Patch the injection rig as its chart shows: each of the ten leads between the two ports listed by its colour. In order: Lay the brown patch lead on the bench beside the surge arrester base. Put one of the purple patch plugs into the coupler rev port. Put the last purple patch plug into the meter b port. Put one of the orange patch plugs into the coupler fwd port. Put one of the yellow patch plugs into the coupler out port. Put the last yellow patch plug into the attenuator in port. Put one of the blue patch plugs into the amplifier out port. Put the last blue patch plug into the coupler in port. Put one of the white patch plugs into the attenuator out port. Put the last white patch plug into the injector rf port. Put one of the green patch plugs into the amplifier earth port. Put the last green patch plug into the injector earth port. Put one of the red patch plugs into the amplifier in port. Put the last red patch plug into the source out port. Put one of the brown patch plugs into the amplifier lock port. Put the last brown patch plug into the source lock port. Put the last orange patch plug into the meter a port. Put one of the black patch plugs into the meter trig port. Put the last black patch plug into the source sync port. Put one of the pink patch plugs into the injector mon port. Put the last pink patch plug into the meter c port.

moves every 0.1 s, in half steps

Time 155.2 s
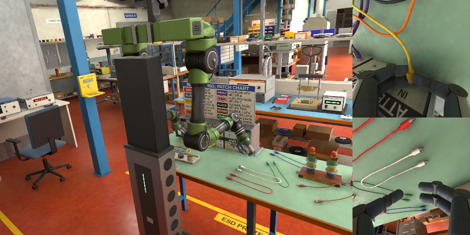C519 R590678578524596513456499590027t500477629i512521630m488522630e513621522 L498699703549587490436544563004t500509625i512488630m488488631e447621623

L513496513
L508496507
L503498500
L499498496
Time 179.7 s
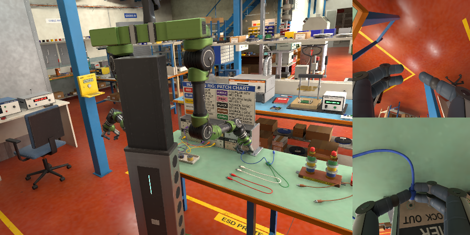C519 R596699620503597526414490550004t500491626i512513630m488512631e520623554 L360678677498596527400500492027t500522630i512478631m488479631e423623590

R509498507496498501500
R510498509
R511498511
R511498511
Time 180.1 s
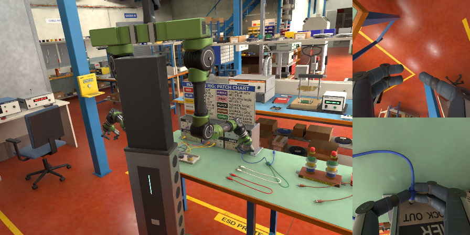C519 R597699622502597524413490549004t500491626i512513630m488512631e522623556 L360678677498596527400500492027t500522630i512478631m488479631e423623590

R511498511
R511498511
R511498511t500514490i500486492m500484490
Rt500516488i500485490m500482489
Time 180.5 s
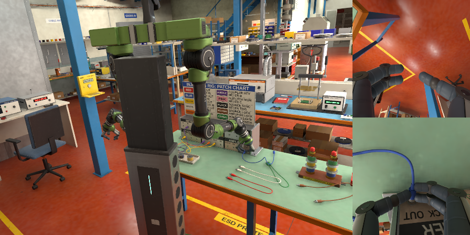C519 R598699623502597524413490549004t500492626i512513630m488512631e524623558 L359678677498596527400500492027t500522630i512478631m488479631e423623590

Rt500518486i500483489m500480487
hold
hold
R512496515
R516494520
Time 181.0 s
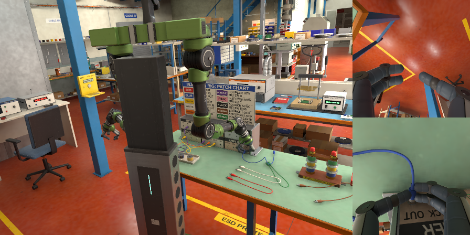C519 R598699623502597523413490549004t500492626i512513630m488512631e524623558 L359678677498596527400500492027t500522630i512478631m488479631e423623590

R518494525
R521494526
hold
hold
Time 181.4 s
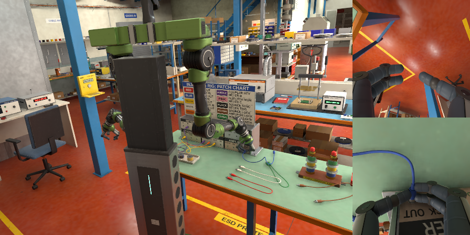C519 R599699624502597523414490549004t500492626i512513630m488512631e525623560 L359678677498596528400500492027t500522630i512478631m488479631e423623590

R512496515
R507496508
R503498501
R497498497
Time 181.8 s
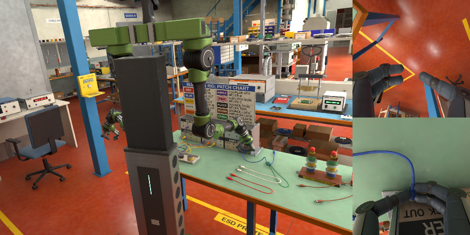C519 R599699624502597524414490549004t500492626i512513630m488512631e525623559 L359678677498596527400500492027t500522630i512478631m488479631e423623590

R497498497
hold
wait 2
Rt500515489i500485491m500483489
Rt500505496i500494496m500493494
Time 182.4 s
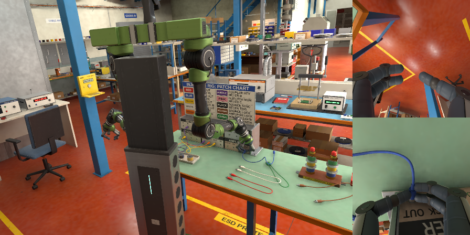C519 R599699624502597524413490549004t500491626i512513630m488512631e524623558 L360678677498596527400500492027t500522630i512478631m488479631e423623590

Rt500491502i500504499m500505498
R499500498t500486504i500508501m500509500
Rt500485504i500509501m500510500
Rt500490503
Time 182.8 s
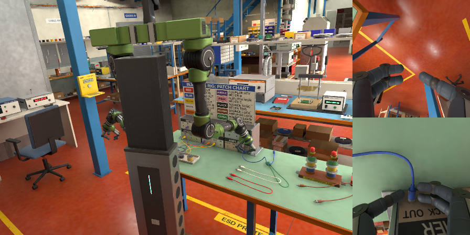C519 R599699624502597524413490549025t500478629i512520631m488520630e524623558 L359678677498596527400500492027t500522630i512478631m488479631e423623590

Rt500497500i500503500m500503500
hold
R499498498t500501500
Rt500501500
hold
R499496498
R499492498
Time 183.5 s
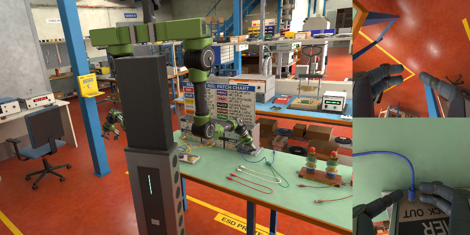C519 R599698624502597524413490549027t500477629i512521630m488522630e524623558 L360678677498596527400500492027t500522630i512478631m488479631e423623590

R499484496
R491470488
R481456477
R488446457500498500500
